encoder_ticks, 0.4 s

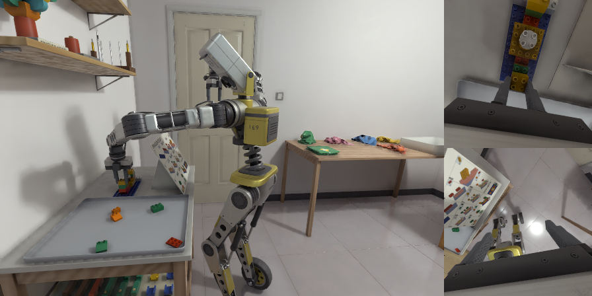R joints 148 46 -111 104 -48 103 -125, 342 -207 466, 0 0 -100, 0 -100 0, 110. L joints 81 62 -101 81 -87 63 -31, 482 380 83, 9 -11 -99, -76 -65 0, 30. Torso joints 421. Base. Camera -447 936 503, 52 -82 -25, -84 -54 1
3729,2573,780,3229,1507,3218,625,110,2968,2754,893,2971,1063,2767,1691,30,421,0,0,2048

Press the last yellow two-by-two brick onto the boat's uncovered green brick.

3730,2572,781,3226,1508,3220,624,110,2974,2763,896,2988,1058,2775,1697,0,420,0,0,2048
